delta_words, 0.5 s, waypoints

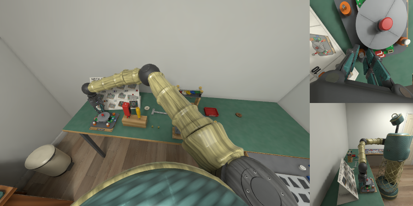R -468 667 597, 0 100 -1, -67 0 -74, 23. Base. Head -24 44. Camera 728, 0 69 72, 100 0 0

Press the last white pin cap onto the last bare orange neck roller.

R right 5 up 42 away 2 tipaway 0 B500500500
